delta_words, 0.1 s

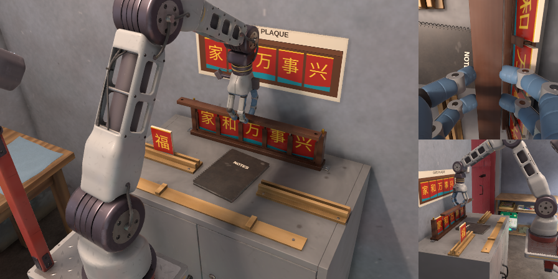R 67 667 1101, 1 100 4, 50 -4 86, 23, tips 19 -19 145, 18 19 145, -18 19 145, -18 -19 145. Base. Camera 837, -3 56 82, 100 6 0

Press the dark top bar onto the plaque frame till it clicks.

R right 11 up 1 away 18 cw 1 close 15t500535479i500451466m500452466r500548466
